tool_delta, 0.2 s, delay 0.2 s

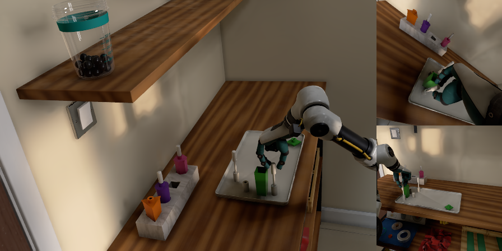R 158 647 946, 0 100 0, -88 0 47, 17, tips 15 31 124, 23 64 125, 6 63 125, -9 40 66, -21 39 59. Base. Camera 758, -6 46 89, 99 14 0

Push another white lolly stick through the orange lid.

R500500501500500500486t500507500i500492500m500492500r500500500l500500500 B500500500
